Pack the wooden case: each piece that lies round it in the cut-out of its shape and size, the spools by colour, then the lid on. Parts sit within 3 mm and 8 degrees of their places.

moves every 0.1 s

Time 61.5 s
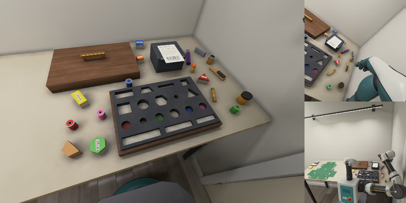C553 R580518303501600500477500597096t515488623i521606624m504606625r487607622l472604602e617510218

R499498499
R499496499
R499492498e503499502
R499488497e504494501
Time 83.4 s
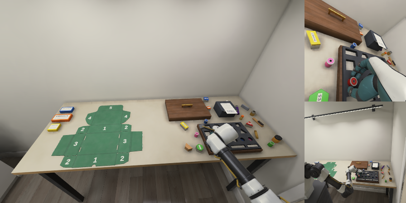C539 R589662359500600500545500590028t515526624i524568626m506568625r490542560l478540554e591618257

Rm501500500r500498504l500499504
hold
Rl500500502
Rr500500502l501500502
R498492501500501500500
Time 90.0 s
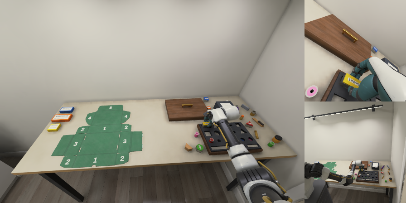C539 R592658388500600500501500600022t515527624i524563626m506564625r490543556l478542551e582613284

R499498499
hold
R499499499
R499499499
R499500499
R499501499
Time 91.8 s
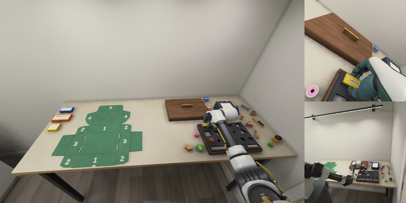C539 R592660388500600500501500600022t515527624i524563626m506564625r490543556l478542551e581614284

hold
R500498499
hold
R500499499
R499502499
R499504499
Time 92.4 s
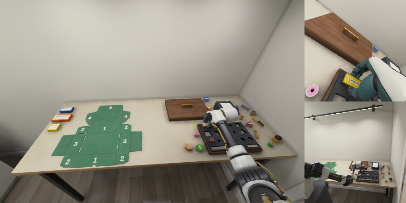C539 R592661388500600500501500600022t515527624i524563626m506564625r490543556l478542551e581614284

R499504499
R499503499t501507499i499496499m500497499
Rt499500500i500499500m500500501
Rt500498500i500502500m500502500
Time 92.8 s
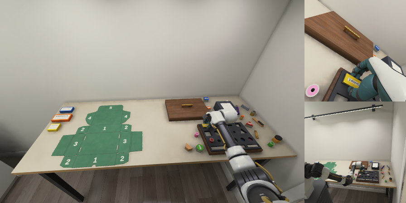C539 R592662388500600500501500600023t515526625i524563626m507565625r490543556l478542551e581615284

Rt500496500i500505500m500504500
Rm500505500
Rt500497500m500503500
Ri500503500
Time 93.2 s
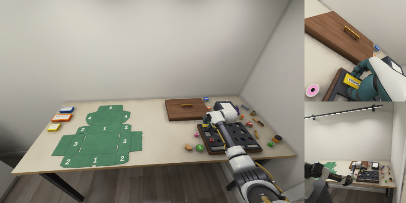C539 R592662388500600500501500600031t515523624i524567626m507569625r490543556l478542551e581615284

Rt501498500
hold
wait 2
R497487496500501500500t500499500i500499500
R494477491500503500500t500493500i500508500m500507500r500499502l500499501
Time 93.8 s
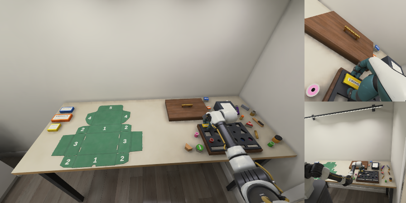C539 R592661387499600500502500600033t515521624i524569626m507569625r490543556l478542551e581615284

R487475478500508499500t500491500i500511500m500511500r500496503l500500503
R480482463499513499500t500494500m500509500r500499505l500499503
R474490454499516500500r500499504l501498506
R472495451500517500500r500501505
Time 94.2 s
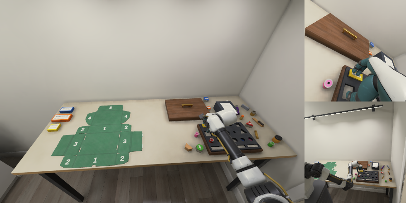C539 R586654378501600500514500599051t515514624i524579626m507579625r490541560l478541554e586618271

R471499451500517500500l500500503
R471500451499517500500r500500502l500500502
R473503455499516500500r500500502
R477508461499515500500
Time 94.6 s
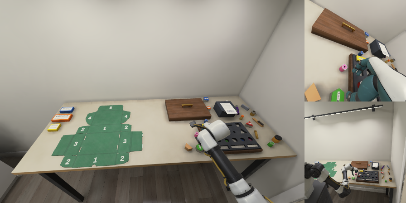C539 R574654357500600500539500592051t515514624i524580626m507580625r490541564l478540559e581625257

R485515475r500500502
R493518490499504500500r500499501
R498514498
hold
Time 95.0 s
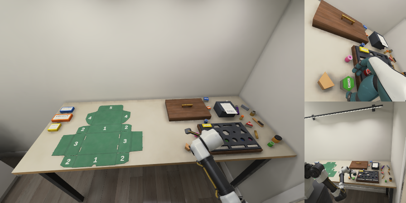C539 R571661350500600500547500588051t515514624i524580626m507580625r490540566l478539559e574629252

hold
hold
hold
hold
R498499501
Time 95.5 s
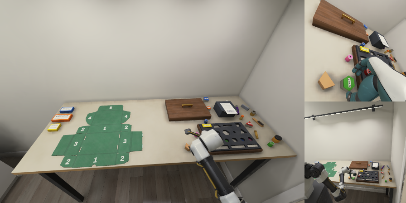C539 R570661350500600499547500588051t515514624i524580626m507580625r490540566l478539559e574629251

hold
R499499501
hold
hold
R499505500
